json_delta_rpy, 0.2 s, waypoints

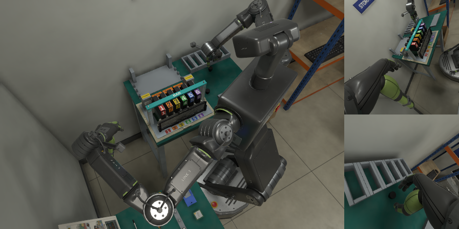R 406 -327 56, -1 1 -100, 18 -98 -1, 42, tips 15 18 124, 24 75 125, 6 75 125, -10 40 66, -21 39 59. L 346 447 271, -1 -1 -100, -49 87 -1, 96, tips 15 12 123, 21 -106 124, 4 -106 125, -13 -107 122, -28 -104 102. Base. Camera -106 602 1136, 36 -39 -85, -76 -65 -2

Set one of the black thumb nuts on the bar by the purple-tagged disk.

{"right": {"position": {"x": 0.8, "y": -12.2, "z": -30.7}, "rotation": {"roll": -0.1, "pitch": -0.5, "yaw": -2.0}, "grip": 0.44, "thumb": {"thumb_x": 0.1, "thumb_y": 0.1, "thumb_z": 0.0}, "index": {"index_x": 0.0, "index_y": 0.2, "index_z": -0.1}, "middle": {"middle_x": 0.0, "middle_y": -0.2, "middle_z": 0.5}, "ring": {"ring_x": -0.1, "ring_y": 0.0, "ring_z": 0.2}, "little": {"little_x": 0.3, "little_y": 0.0, "little_z": 0.0}}, "left": {"position": {"x": 0.2, "y": -0.3, "z": -0.3}}, "base": {"forward": 0.1, "left": 0.1, "turn_left": 0.0}}
